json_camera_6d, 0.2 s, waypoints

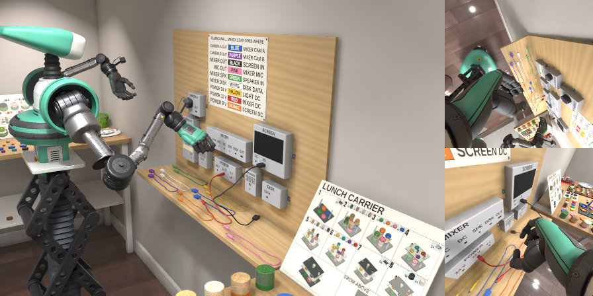R -61 12 1726, 35 74 58, 74 16 -65, 17, tips 17 25 106, 17 69 108, 6 44 74, -10 40 66, -21 39 59. L -424 -271 2130, 77 37 -52, 5 -85 -52, 20, tips 15 -29 124, 21 -64 125, 4 -65 125, -12 -65 122, -28 -67 109. Base. Camera 737, 1 -96 -28
{"right": {"position": [-0.061, 0.012, 1.726], "rotation": [0.570, -0.659, 0.491, 0.742, 0.157, -0.652], "gripper": 0.017, "thumb": [0.017, 0.025, 0.106], "index": [0.017, 0.069, 0.108], "middle": [0.006, 0.044, 0.074], "ring": [-0.010, 0.040, 0.066], "little": [-0.021, 0.039, 0.059]}, "left": {"position": [-0.424, -0.271, 2.130], "rotation": [0.635, -0.376, 0.675, 0.052, -0.851, -0.523], "gripper": 0.020, "thumb": [0.015, -0.029, 0.124], "index": [0.021, -0.064, 0.125], "middle": [0.004, -0.065, 0.125], "ring": [-0.012, -0.065, 0.122], "little": [-0.028, -0.067, 0.109]}, "base": [0.000, 0.000, 0.000]}

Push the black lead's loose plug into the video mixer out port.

{"right": {"position": [-0.040, 0.049, 1.713], "rotation": [0.553, -0.667, 0.499, 0.759, 0.157, -0.632], "gripper": 0.017, "thumb": [0.018, 0.025, 0.106], "index": [0.017, 0.070, 0.108], "middle": [0.006, 0.044, 0.073], "ring": [-0.010, 0.041, 0.066], "little": [-0.021, 0.039, 0.059]}, "left": {"position": [-0.424, -0.271, 2.129], "rotation": [0.635, -0.375, 0.675, 0.053, -0.851, -0.523], "gripper": 0.020, "thumb": [0.015, -0.029, 0.124], "index": [0.021, -0.064, 0.125], "middle": [0.004, -0.065, 0.125], "ring": [-0.012, -0.065, 0.122], "little": [-0.028, -0.067, 0.109]}, "base": [0.000, 0.000, 0.000]}
